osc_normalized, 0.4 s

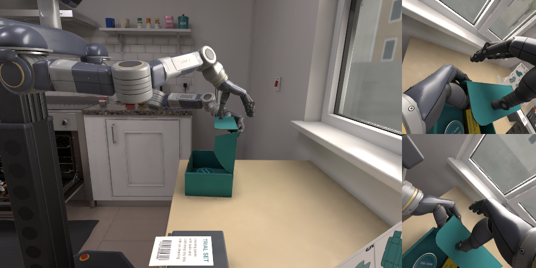R 672 30 1066, 8 2 -100, 97 23 8, 94, tips 17 -7 123, 21 102 125, 4 102 125, -12 103 122, -27 100 105. L 668 31 1008, -10 -94 -34, -98 4 18, 6, tips 15 -32 124, 23 -52 125, 5 -55 122, -12 -56 120, -27 -57 109. Base. Camera 570 -862 1231, -3 96 -26, 100 3 1

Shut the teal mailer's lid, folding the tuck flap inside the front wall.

[0.000, 0.000, 0.000, 0.000, 0.000, 0.000, -0.68, 0.000, 0.000, 0.000, 0.000, 0.000, 0.000, 0.000, 0.000, 0.000, 0.000, 0.000, 0.000, 0.000, 0.000, 0.000, -0.039, 0.003, 0.012, 0.000, 0.000, 0.000, 0.52, 0.000, 0.056, 0.001, 0.001, -0.097, -0.003, 0.000, -0.078, 0.007, 0.000, -0.067, 0.007, 0.002, -0.067, 0.002, 0.000, 0.000, 0.000]
